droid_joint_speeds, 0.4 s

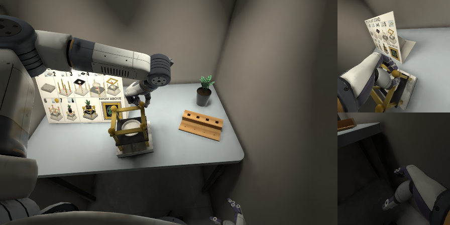R joints -50 2 0 108 -52 -3 114, 259 -201 672, 50 50 -70, 70 -71 0, 96, tips 15 -12 123, 21 106 124, 4 106 125, -13 107 122, -28 104 102. L joints 107 33 -114 108 78 -103 145, 520 209 1011, 0 0 -100, -28 -96 0, 24, tips 15 -27 124, 24 -65 125, 6 -66 125, -10 -41 66, -21 -39 59. Torso joints 720. Base. Camera 127 15 1429, 65 13 -75, 19 -98 0

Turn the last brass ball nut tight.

[0.00, 0.00, 0.00, 0.00, 0.00, 0.00, 0.00, 0.00, 0.000, 0.000, 0.000, 0.000, 0.000, 0.000, 0.000, 0.000, 0.000, 0.000, 0.000, 0.000, 0.000, 0.000, 0.000, 0.00, 0.00, 0.00, 0.00, 0.00, 0.00, -0.01, 0.97, 0.003, -0.029, -0.008, -0.002, 0.017, -0.005, 0.000, 0.014, -0.006, 0.000, 0.000, -0.008, 0.002, 0.000, -0.008, 0.000, 0.000, 0.000, 0.000]
